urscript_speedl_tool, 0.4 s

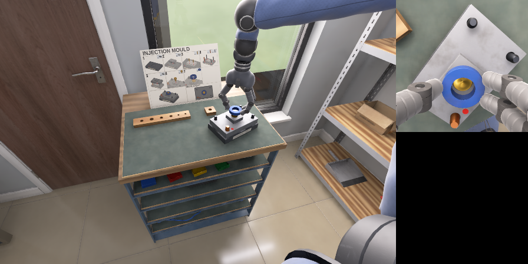R 163 484 665, 0 100 -1, 93 -1 -37, 48, tips 0 -36 176, 15 34 178, -15 34 178. Camera 617, 0 69 72, 100 0 0

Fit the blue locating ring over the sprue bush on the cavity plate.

speedl(in_tool([0.002, 0.000, 0.019, 0.01, -0.05, 0.02]), a=5)
rq_move(200)
set_thumb([0.000, 0.000, 0.000])
set_index([0.000, 0.000, 0.000])
set_middle([0.000, 0.000, 0.000])
